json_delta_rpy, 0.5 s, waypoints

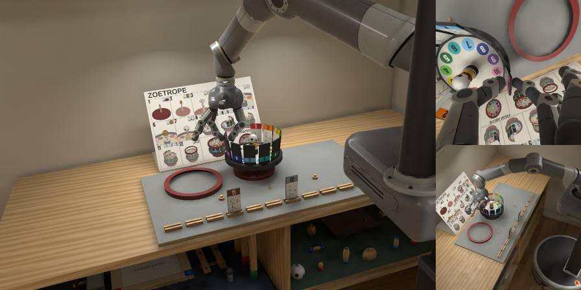R 681 324 905, 2 5 -100, 37 93 5, 11, tips 0 -18 175, 30 101 173, 0 16 178, -30 102 173. Base. Camera -548 529 1414, 91 -13 -40, -17 -98 -7

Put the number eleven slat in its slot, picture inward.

{"arm": {"position": {"x": -6.7, "y": 0.8, "z": 25.1}, "rotation": {"roll": 0.0, "pitch": 0.0, "yaw": -1.2}, "grip": 0.11, "thumb": {"thumb_x": 0.0, "thumb_y": -3.2, "thumb_z": 0.0}, "index": {"index_x": 0.0, "index_y": 22.5, "index_z": -15.5}, "middle": {"middle_x": 0.0, "middle_y": 3.1, "middle_z": 0.0}, "ring": {"ring_x": 0.0, "ring_y": 22.4, "ring_z": -15.9}}}
